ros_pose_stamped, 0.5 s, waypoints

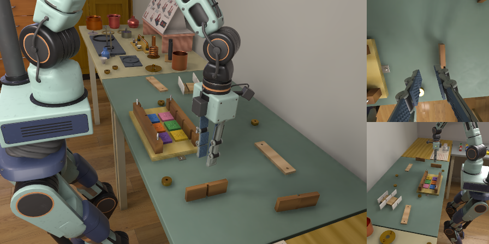R 354 -283 108, 0 1 -100, 16 -99 -1, 30. Base. Camera 39 -813 564, 36 78 -51, 92 -38 6
pose: {position: {x: 0.3538, y: -0.2835, z: 0.1081}, orientation: {x: -0.997, y: -0.078, z: 0.001, w: 0.004}}
gripper: {position: 0.0296}
base: {forward: 0.0000, left: 0.0000, turn_left: 0.000}

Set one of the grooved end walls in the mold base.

pose: {position: {x: 0.3469, y: -0.3202, z: 0.0864}, orientation: {x: -1.000, y: 0.012, z: 0.004, w: 0.000}}
